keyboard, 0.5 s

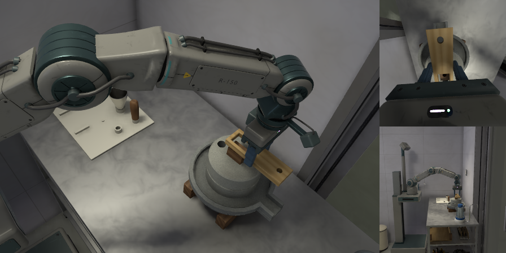R 191 600 428, -2 100 0, -71 -1 -71, 49. Base. Camera 807, 5 77 64, 100 -6 0

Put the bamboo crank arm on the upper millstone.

> a3 f10 w1 q1 l1 x10
